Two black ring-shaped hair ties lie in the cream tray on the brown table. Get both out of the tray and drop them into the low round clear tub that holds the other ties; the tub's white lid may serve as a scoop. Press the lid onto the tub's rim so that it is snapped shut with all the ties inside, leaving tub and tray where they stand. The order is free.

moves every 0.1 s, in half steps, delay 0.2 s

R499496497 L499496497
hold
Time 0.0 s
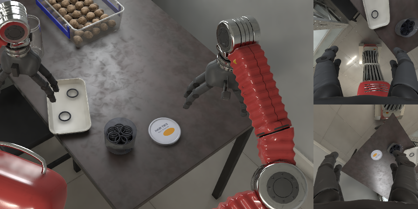C551 R557707424500600500400500509126t518426647i518574647m482574647r482426647e579685354 L433725440500600500600500491126t518574647i518426647m482426647r482574647e366702409

hold
hold
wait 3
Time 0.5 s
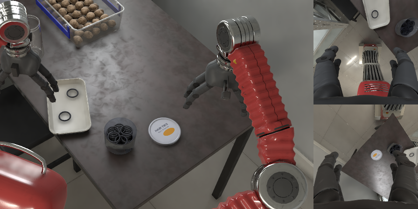C551 R557707424500600500400500509126t518426647i518574647m482574647r482426647e579685354 L433725440500600500600500491126t518574647i518426647m482426647r482574647e366701409

hold
hold
R498498499
R488504507502498501500t500504500i500496500m500496500r500504500e497496501 L496498500
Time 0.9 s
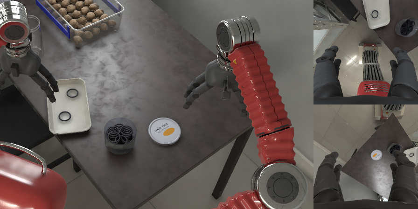C551 R557707424500600500400500509126t518426647i518574647m482574647r482426647e579685354 L433725440500600500600500491126t518574647i518426647m482426647r482574647e366702409

R473512516504498500500t500507500i500493500m500493500r500507500e492486502 L488498500e487490494
R454520527506496502500t500510500i500490500m500490500r500510500e485478505 L478498500e474480488
R441524536509494504500t500510500i500490500m500490500r500510500e482482512 L469496499e468476484
R435528541511494502500t500509500i500490500m500490500r500510500 L462496499e463478481
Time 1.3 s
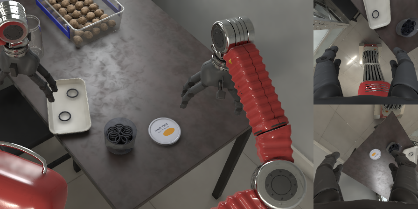C551 R552710428499600502400499507117t518433647i518567647m482567647r482433647e577682355 L431725440500600500600500491126t518574647i518426647m482426647r482574647e363699408

R434532543511494502500t500507500i500489500m500489500r500511500 L456496502e459480478
R434532543511494502500t500505500i500489500m500489500r500511500 L451496502e459478476
R434530543512494503500t500505500i500489500m500489500r500511500 L451496502e460482477
R432530542512494503500t500506499i500489498m500489498r500511498 L451496502e461482475
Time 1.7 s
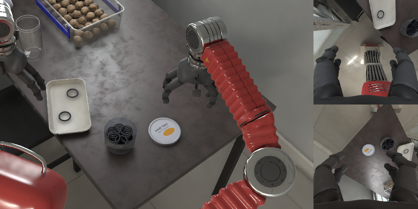C551 R538717438498600509400498503094t518443647i518554647m482554647r482446647e572682361 L421725441500600500600500491126t518574647i518426647m482426647r482574647e355695404

R432530542511494505500t500507500i500489494m500489494r500511494 L453498503e464482474
R432532542509494504500t500508500i500489490m500489490r500511490e475518539 L457498501e469480475
R433530545511494502500t500509498i500490487m500490487r500510487 L466496502e475480477
R434530543512494503500t500509494i500490489m500490489r500510489 L477496499e483482482
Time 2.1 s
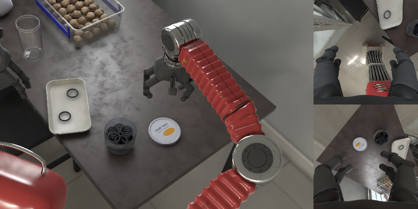C551 R524724448495599516400496498072t518451647i518539642m482539642r482461642e567683369 L412725442500600500600500491126t518574647i518426647m482426647r482574647e347691398

R432530542512494503500t500509491i500490493m500490493r500510493 L484496499e490484486
R434532543511494502500t500509488i500490497m500490497r500510497 Le494496494
R433534545512494500500t500509489i500494499m500494499r500506499
R433532545513494501500t500509493i500495500m500495500r500505500
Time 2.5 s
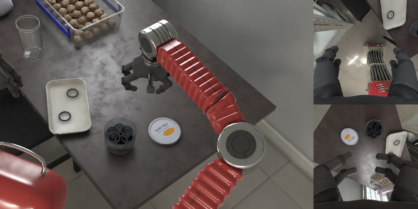C551 R511731456493597523400495494050t518462640i518528631m482528631r482472631e562684375 L408725442500600500600500491126t518574647i518426647m482426647r482574647e344688396

R433530540512494503500t500508497i500498500m500498500r500502500
R435528541511496502500t500507499
R433532545512496500500t500506500
R434532543512494500500
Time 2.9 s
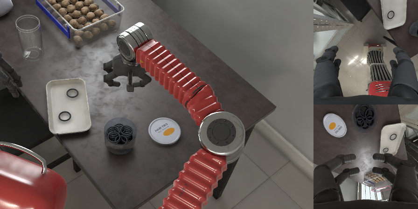C551 R497738466491595530401494489034t518473631i518523631m482523631r482477631e553687383 L408725442500600500600500491126t518574647i518426647m482426647r482574647e344688396

R435530541512494500500
R432530542513494501500
R432532542512494503500
R438536541511494502500
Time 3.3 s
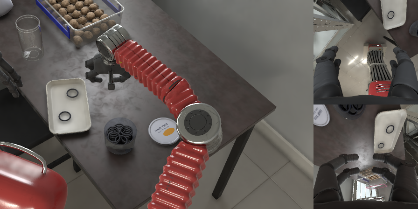C551 R483745477490592537401495485029t518478631i518523631m482523631r482477631e542691391 L408725442500600500600500491126t518574647i518426647m482426647r482574647e344688396

R436538540512494500500
R438540541512496500500
R439542539512496500500
R442550539510496499500
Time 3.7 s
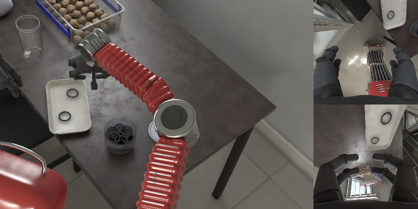C551 R469754486488589543402496480029t518478631i518523631m482523631r482477631e530697397 L408725442500600500600500491126t518574647i518426647m482426647r482574647e344688396

R443552537510494499500
R447556535510494499500
R452562531510496499500
R459566526509498501500
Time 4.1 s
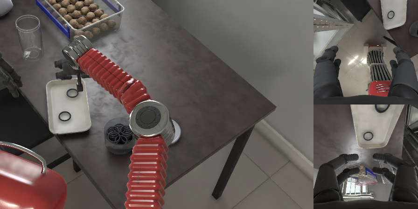C551 R455767496486586549403498476029t518478631i518523631m482523631r482477631e513708402 L408725442500600500600500491126t518574647i518426647m482426647r482574647e344688396

R464572522509496501500
R476566515
R486560507504498498500
R493542503
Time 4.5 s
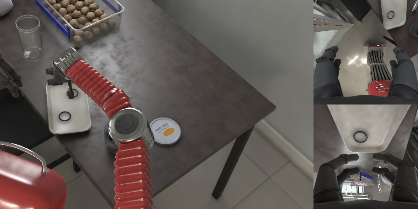C551 R447782501484584553404499473029t518478631i518523631m482523631r482477631e503720403 L408725442500600500600500491126t518574647i518426647m482426647r482574647e344688396

R497524501
R498512499502500501500
hold
R501496498
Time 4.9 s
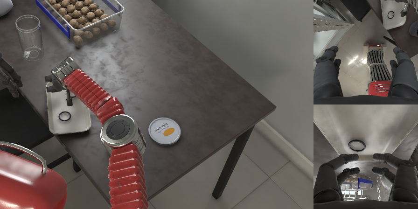C551 R446789502485583554404500473029t518478631i518523631m482523631r482477631e500724403 L408725442500600500600500491126t518574647i518426647m482426647r482574647e344688396

hold
hold
hold
R501494498 L499496497
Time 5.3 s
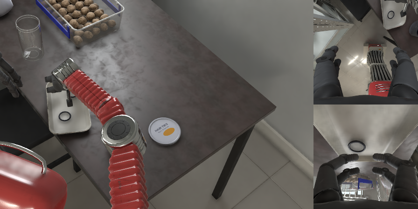C551 R447789502485583554404500473029t518478631i518523631m482523631r482477631e500724403 L408725442500600500600500491126t518574647i518426647m482426647r482574647e344688396

L500494496
R499494497
hold
hold
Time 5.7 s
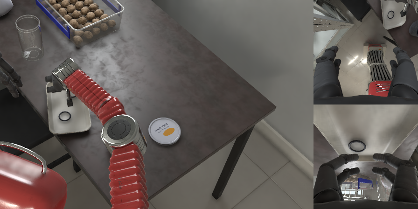C551 R447789502485583554404500473029t518478631i518523631m482523631r482477631e501724403 L408725442500600500600500491126t518574647i518426647m482426647r482574647e344688396

R501496498
R501500498t500502500i500497500m500497500r500503500
R500508500t500504500i500495500m500495500r500505500
R498518499i500495500m500495500r500505500
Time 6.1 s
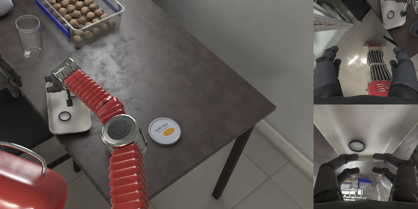C551 R447789502485583554404500473028t518478631i518522631m482522631r482478631e501724403 L408725442500600500600500491126t518574647i518426647m482426647r482574647e344688396

R498522499t500501500i500499500m500499500r500501500
R499522497t500502498i500494497m500494497r500506497
R501514498t500499500i500499500m500499500r500501500
R501506498i500499500m500499500r500501500
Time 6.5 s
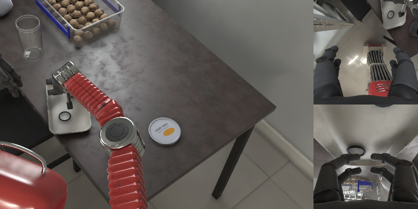C551 R446794502485583554404500473021t518481630i518518630m482518630r482482630e499727403 L408725442500600500600500491126t518574647i518426647m482426647r482574647e344688396

Rt500505498i500492497m500492497r500508497
Rt500501501i500501501m500501501r500499501
R501500498t500501501
hold
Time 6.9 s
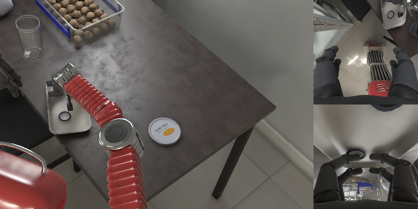C551 R447795502485583554404500473012t518484629i518513629m482513629r482487629e499728403 L408725442500600500600500491126t518574647i518426647m482426647r482574647e344688396

Rt500502501i500497501m500497501r500503501
Rt500504501m500495500r500505500
hold
Rt500504500i500495500m500495500r500505500
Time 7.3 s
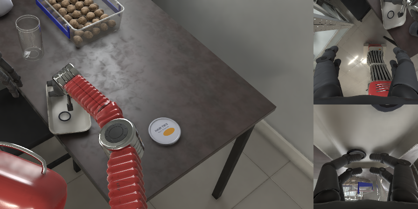C551 R447795502485583554404500473014t518485630i518515630m482515631r482485631e499728403 L408725442500600500600500491126t518574647i518426647m482426647r482574647e344688396

Rt500503500i500495500m500495500r500505500
Rt500503500i500495500m500495500r500505500
Rt500504500i500501500m500495500r500505500
Rt500504500m500496500r500504500
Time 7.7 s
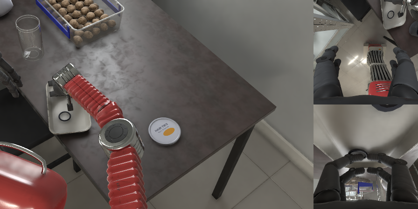C551 R447795502485583554404500473005t518489631i518510631m482509631r482491631e499728403 L408725442500600500600500491126t518574647i518426647m482426647r482574647e344688396

Rt500499500i500499500m500499499r500501499
Rt500500499i500495498m500496497r500503497
Rt500501498i500493497m500495496r500505496
hold
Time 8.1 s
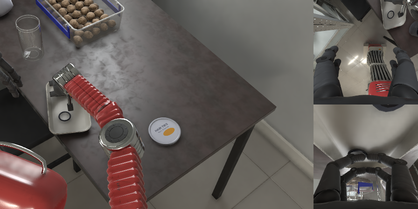C551 R447795502485583554404500473002t518491630i518509630m482507631r482493631e499728403 L408725442500600500600500491126t518574647i518426647m482426647r482574647e344688396

R501494498i500495498
R501482498
R505462496498500499500m500495498r500505498
R513440487496500500500t500501500i500497499m500497499r500503499
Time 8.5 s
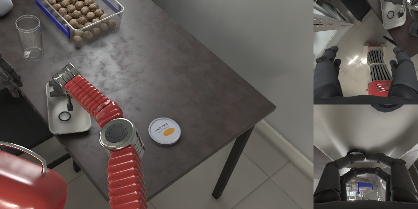C551 R447794502485583554404500473001t518491629i518508630m482506630r482494630e499728403 L408725442500600500600500491126t518574647i518426647m482426647r482574647e344688396

R527430472491500496500e544440502 L499496497
R550432456484500495500
R565446440478500493500t500502500i500497499m500496498r500504498
R579466429474500493500t500502499i500497498
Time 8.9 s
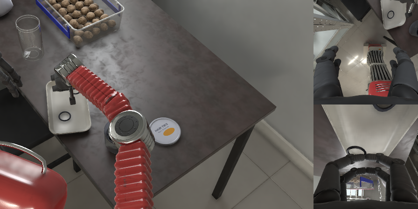C551 R453781497487587548404500473000t518491630i518506630m482506630r482494630e509716403 L408725442500600500600500491126t518574647i518426647m482426647r482574647e344688396

R582484424471498493500i500496498m500495497r500505497
R582494424471498493500t500503498m500494497r500506497
R585496424472500492500i500495497
R586498422470500490500
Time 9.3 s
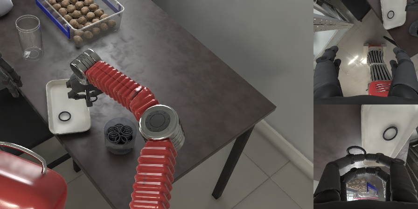C551 R469777481491595531404500473000t518492630i518506630m482506630r482494630e527708400 L408725442500600500600500491126t518574647i518426647m482426647r482574647e344688396

R581498426472500492500t500504498m500493497r500507497
R577500428472500492500
R570502436474500493500i500494497
R558504447480500494500
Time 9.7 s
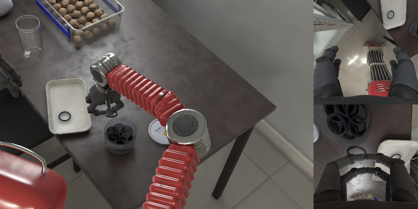C551 R487777464497599512404500473000t518492630i518507630m482506631r482494631e541705395 L408725442500600500600500491126t518574647i518426647m482426647r482574647e344688396

R542508461484500495500e526496486
R527514477489500498500i500495497m500494497r500506497e509500497
R513512487494500498500t500502499i500497498m500496498r500504498e503502499
Re503506499
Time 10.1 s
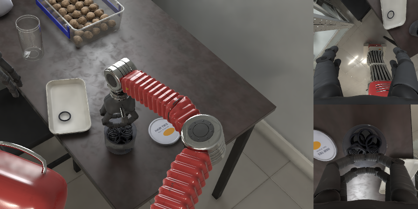C551 R496779456500600502404500473000t518492630i518507630m482506631r482494631e547705393 L408725442500600500600500491126t518574647i518426647m482426647r482574647e344688396

hold
hold
hold
hold
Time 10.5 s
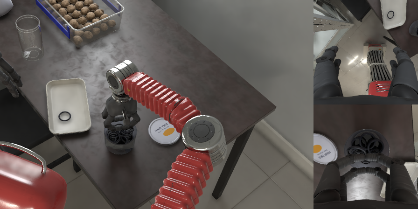C551 R497781455500600500404500473000t518492630i518507630m482506631r482494631e548705392 L408725442500600500600500491126t518574647i518426647m482426647r482574647e344688396

Ri500498499m500497498r500503498
R499494497t500501499i500499499m500499499r500501499
Rt500499500i500501500m500501500r500499500
R498492499
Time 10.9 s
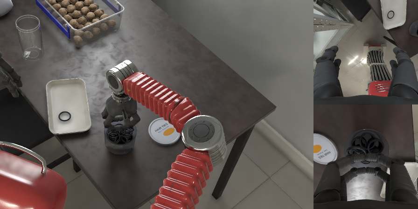C551 R497781455500600500404500473000t518492630i518507630m482506631r482494631e548705392 L408725442500600500600500491126t518574647i518426647m482426647r482574647e344688396

R494484501t500497500i500503500m500503500r500497500
R487476506502500501500t500494500i500506500m500506499r500494499
R463476517504500500500t500491500i500509500m500509499r500491499
R439480528506500502500m500508500r500492500
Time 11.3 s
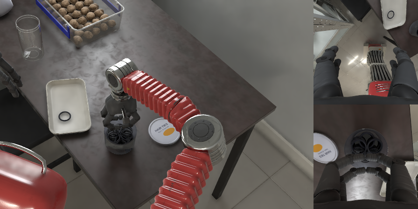C551 R496779455500600500404500473002t518490630i518508630m482508631r482492631e547705393 L408725442500600500600500491126t518574647i518426647m482426647r482574647e344688396

R422488536506500502500t500497500i500505500
R414494542508500503500
R411498542508500503500m500501500
R412500543508500503500
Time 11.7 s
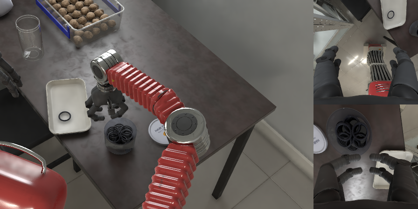C551 R483776462499600504404500473018t518482630i518516630m482516631r482483631e538704397 L408725442500600500600500491126t518574647i518426647m482426647r482574647e344688396

R415508540509500501500
R416518541511500502500
R425530535508500503500
R441540529506500502500
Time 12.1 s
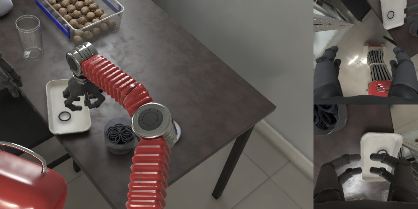C551 R462778473497599510404500473018t518483630i518517630m482517631r482483631e513710403 L408725442500600500600500491126t518574647i518426647m482426647r482574647e344688396

R462546518506500502500
R480542509
R493530503
R497520501
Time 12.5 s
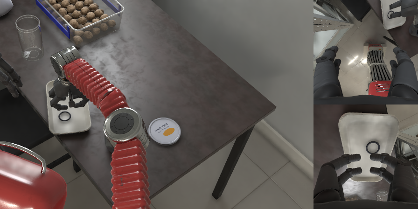C551 R453786478496599512404500473018t518483630i518517630m482517631r482483631e502716403 L408725442500600500600500491126t518574647i518426647m482426647r482574647e344688396

R498508499
hold
hold
hold
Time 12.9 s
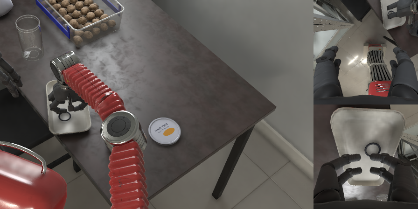C551 R453791478496599513404500473018t518483630i518517630m482517631r482483631e500720403 L408725442500600500600500491126t518574647i518426647m482426647r482574647e344688396

R501506498
R501516498
R498524499
R498524499
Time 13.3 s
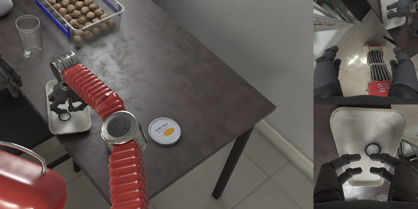C551 R453793478496599513404500473018t518483630i518517630m482517631r482483631e500721403 L408725442500600500600500491126t518574647i518426647m482426647r482574647e344688396

R499520497
R501512498
hold
hold
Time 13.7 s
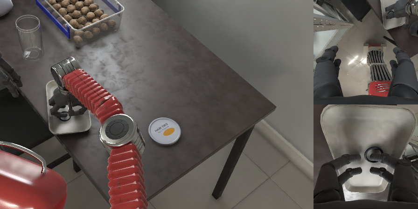C551 R453797478496599513404500473018t518483630i518517630m482517631r482483631e499724403 L408725442500600500600500491126t518574647i518426647m482426647r482574647e344688396

Rt500500501i500501501
hold
Rt500501501i500499501m500498500r500502500
Rt500505501i500496501m500495500r500505500
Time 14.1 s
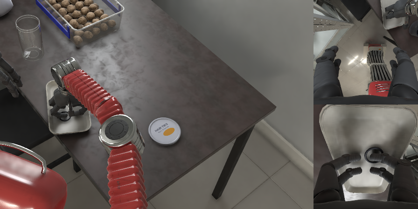C551 R453797478496599513404500473018t518483630i518517630m482517631r482483631e499724403 L408725442500600500600500491126t518574647i518426647m482426647r482574647e344688396

hold
Rt500504500i500495500m500495500r500505500
Rt500503500i500495500m500495500r500505500
Rt500503500i500495500m500495500r500505500
Rt500503500i500495500m500495500r500505500
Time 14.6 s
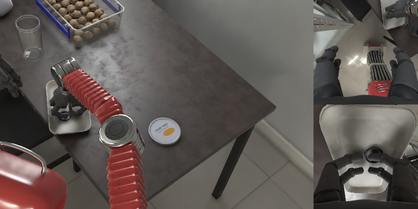C551 R453797478496599513404500473008t518488630i518512630m482512631r482488631e499724403 L408725442500600500600500491126t518574647i518426647m482426647r482574647e344688396

Rt500498500i500495500m500495500r500505500
Rt500499500i500499500m500498499r500502499
Rt500501499i500497498m500497497r500503497
Rt500505498i500496497m500494496r500506496
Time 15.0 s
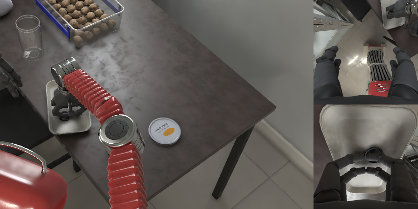C551 R453797478496599513404500473002t518489630i518508631m482507631r482493631e499724403 L408725442500600500600500491126t518574647i518426647m482426647r482574647e344688396

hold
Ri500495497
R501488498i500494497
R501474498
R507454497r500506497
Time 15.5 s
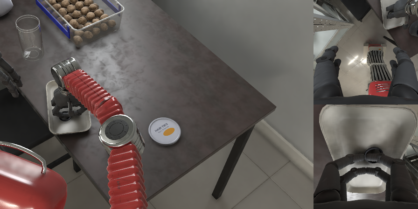C551 R453797478496599513404500473001t518491630i518508630m482506630r482494630e500723403 L408725442500600500600500491126t518574647i518426647m482426647r482574647e344688396

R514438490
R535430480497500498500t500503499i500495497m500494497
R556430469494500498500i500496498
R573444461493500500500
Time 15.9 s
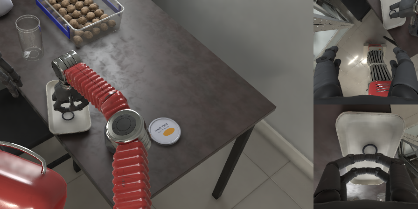C551 R455787477496599513404500473000t518492629i518505629m482506630r482494630e503718403 L408725442500600500600500491126t518574647i518426647m482426647r482574647e344688396

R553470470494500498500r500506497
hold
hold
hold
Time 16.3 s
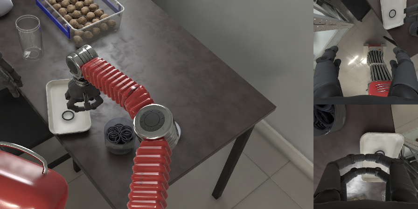C551 R467778471497600509404500473000t518493629i518505629m482506630r482494630e519709402 L408725442500600500600500491126t518574647i518426647m482426647r482574647e344688396

Rt500500501i500499500m500497499r500503499
R497498498t500499500i500501500m500498499r500502499
R486502500t500494501i500507501m500505500r500494500
R477504502498500499500t500486501i500516501m500516500r500484500
